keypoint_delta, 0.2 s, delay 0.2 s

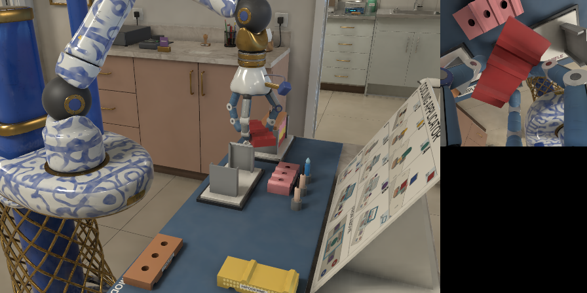R 67 336 845, 0 100 1, -97 1 -25, 54, tips 0 -44 147, 26 16 145, -25 16 145. Base. Camera 473, 0 41 91, 100 0 0

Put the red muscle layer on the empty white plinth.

R461506469484500463514500533t500519496i499489498m502487497 B500500500
